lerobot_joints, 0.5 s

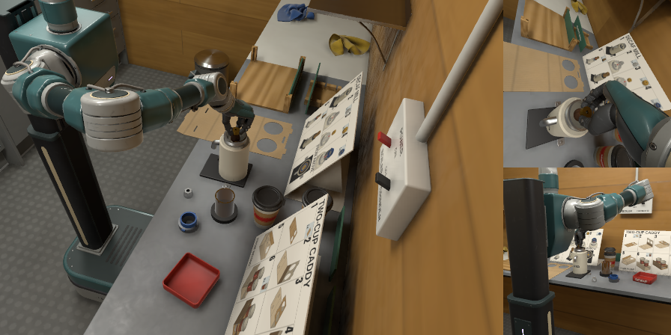R joints 109 27 -113 112 -103 40 -139, 486 78 189, 0 -1 -100, 61 79 -1, 13, tips 15 32 124, 22 60 125, 3 60 125, -10 43 56, -22 42 51. Torso joints 691. Base. Camera 689 -745 912, -12 68 -72, 96 25 8
{"j1.pos": 109.4, "j2.pos": 27.3, "j3.pos": -113.3, "j4.pos": 111.7, "j5.pos": -102.9, "j6.pos": 40.4, "j7.pos": -139.3, "grip.pos": 14, "thumb_x.pos": 15.5, "thumb_y.pos": 31.8, "thumb_z.pos": 123.5, "index_x.pos": 22.4, "index_y.pos": 60.2, "index_z.pos": 124.9, "middle_x.pos": 2.9, "middle_y.pos": 59.9, "middle_z.pos": 124.8, "ring_x.pos": -10.0, "ring_y.pos": 43.2, "ring_z.pos": 56.0, "little_x.pos": -21.9, "little_y.pos": 41.8, "little_z.pos": 50.9, "t1.pos": 690.7, "forward.pos": 0.0, "left.pos": 0.0, "turn_left.pos": 0.0}

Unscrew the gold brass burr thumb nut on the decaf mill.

{"j1.pos": 110.1, "j2.pos": 27.5, "j3.pos": -114.2, "j4.pos": 111.0, "j5.pos": -99.5, "j6.pos": 38.3, "j7.pos": -144.5, "grip.pos": 0, "thumb_x.pos": 14.0, "thumb_y.pos": 53.3, "thumb_z.pos": 115.0, "index_x.pos": 20.9, "index_y.pos": 47.8, "index_z.pos": 119.9, "middle_x.pos": 4.9, "middle_y.pos": 47.4, "middle_z.pos": 118.9, "ring_x.pos": -10.2, "ring_y.pos": 43.0, "ring_z.pos": 55.8, "little_x.pos": -21.5, "little_y.pos": 41.7, "little_z.pos": 50.8, "t1.pos": 690.5, "forward.pos": 0.0, "left.pos": 0.0, "turn_left.pos": 0.0}
